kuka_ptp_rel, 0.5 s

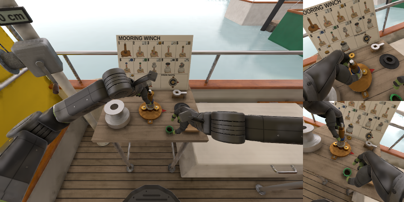R joints 94 57 -93 142 -136 67 -78, 402 -96 51, 0 39 -92, 100 0 0, 29, tips 15 16 125, 15 77 126, 7 44 74, -10 40 66, -22 39 59. L joints 74 29 -59 114 45 -84 79, 518 10 88, 0 -39 -92, -100 0 0, 17, tips 15 -24 124, 15 -67 126, 6 -45 62, -10 -43 56, -22 -42 51. Torso joints 188. Base. Head 0 38. Camera 157 -1 469, 68 0 -74, 0 -100 0

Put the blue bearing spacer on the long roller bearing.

R: PTP_REL {A1 -2.03, A2 -1.59, A3 -0.80, A4 -0.59, A5 -3.10, A6 0.30, A7 1.37}
R: GRIP(28.5)
L: GRIP(1.8)
L: SET_thumb({thumb_x 0.0, thumb_y 2.0, thumb_z 0.0})
L: SET_index({index_x -0.4, index_y -2.2, index_z 1.1})
